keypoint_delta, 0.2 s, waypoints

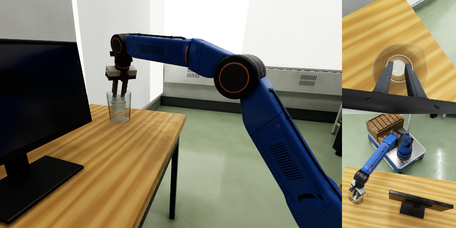R -253 252 926, -23 92 31, 81 0 58, 30. Camera 1130, 1 33 94, 100 -4 0

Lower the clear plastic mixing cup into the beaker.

R501505499495500498504500504
